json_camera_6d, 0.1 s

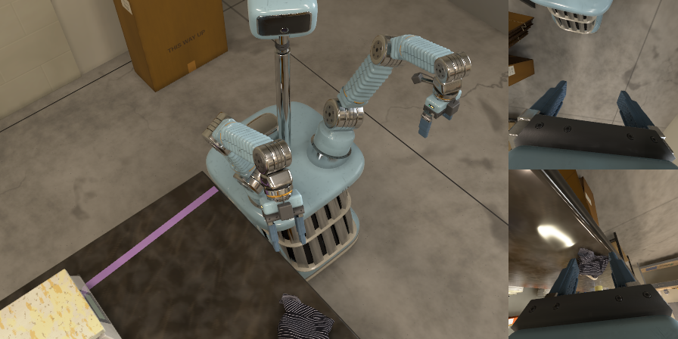R 85 177 1419, 20 93 32, 96 -25 13, 56. L 531 -135 1689, 6 59 80, 78 -52 33, 94. Camera 2250, -6 -59 -80
{"right": {"position": [0.085, 0.177, 1.419], "rotation": [-0.195, -0.281, 0.940, 0.961, -0.245, 0.126], "gripper": 0.056}, "left": {"position": [0.531, -0.135, 1.689], "rotation": [-0.618, -0.610, 0.495, 0.784, -0.524, 0.333], "gripper": 0.094}}

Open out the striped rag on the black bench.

{"right": {"position": [0.058, 0.203, 1.402], "rotation": [-0.109, -0.222, 0.969, 0.981, -0.182, 0.069], "gripper": 0.056}, "left": {"position": [0.531, -0.135, 1.689], "rotation": [-0.618, -0.610, 0.496, 0.784, -0.524, 0.333], "gripper": 0.094}}
